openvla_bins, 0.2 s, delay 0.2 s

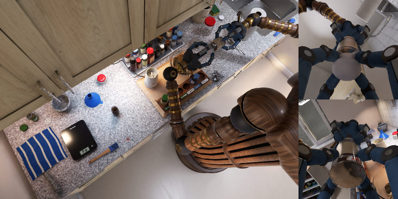R 434 -350 1198, -80 55 -23, -22 9 97, 52, tips 0 -37 178, 35 0 178, 1 34 178, -35 0 177. L 348 -294 1173, 82 -53 22, -16 16 97, 47, tips 0 31 177, 35 -1 179, 1 -36 177, -31 0 176. Base. Camera 1333, 3 -34 -94

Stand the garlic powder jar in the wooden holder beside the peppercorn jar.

128 128 128 107 142 122 48 128 128 128 128 128 128 128 128 128 128 128 128 128 128 128 148 114 133 42 128 128 128 128 129 128 128 128 128 128 128 128 128 128 128
